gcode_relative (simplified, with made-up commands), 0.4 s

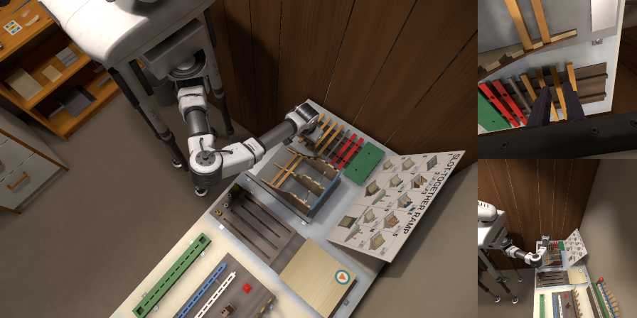R 591 222 73, -2 22 -98, -99 -11 0, 20. Base. Camera 871 -258 1106, -35 20 -91, 67 74 -9

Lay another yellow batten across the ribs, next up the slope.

G91 G1 X-27.9 Y77.6 Z-10.8 A-4.4 B-0.5 C0.0 S20.0
